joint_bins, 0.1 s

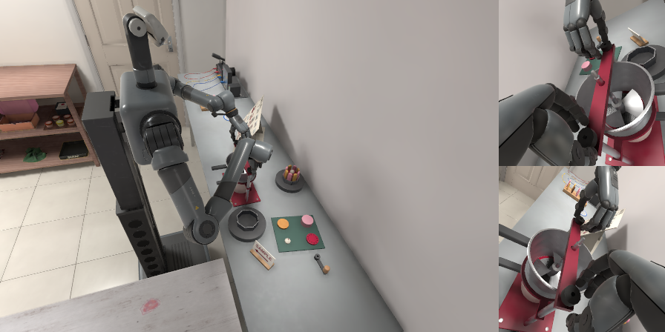R joints 8 46 -22 134 61 -76 -20, 439 -123 240, 2 -1 -100, 34 94 0, 37, tips 17 22 123, 26 79 126, 6 72 125, -15 72 121. L joints 16 59 -39 138 48 -63 12, 434 94 240, -2 1 -100, -60 80 2, 32, tips 17 -22 123, 26 -71 125, 6 -72 124, -15 -72 121. Torso joints 852. Base. Camera 85 -861 1023, 30 67 -68, 94 -34 8

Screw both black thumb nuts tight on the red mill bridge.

141 129 127 116 155 114 90 84 128 128 128 128 127 127 128 128 128 128 128 128 125 112 116 130 84 103 170 87 128 128 128 128 128 128 128 128 128 128 128 128 127 128 128 128
